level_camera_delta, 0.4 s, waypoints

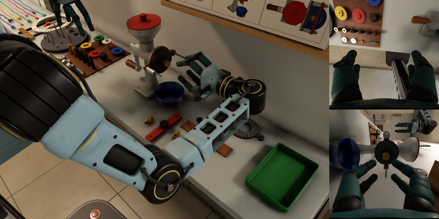R 25 448 640, -69 7 72, -5 -100 5, 32, tips 19 -24 131, 19 24 131, -19 24 130, -19 -23 131. L -334 373 832, 0 100 0, 76 0 -65, 112, tips 19 66 131, 19 -66 131, -19 -66 131, -19 66 131. Base. Camera 595, -6 69 72, 100 8 0

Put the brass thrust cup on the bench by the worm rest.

R464498540505500505499 L499500500 B500500500
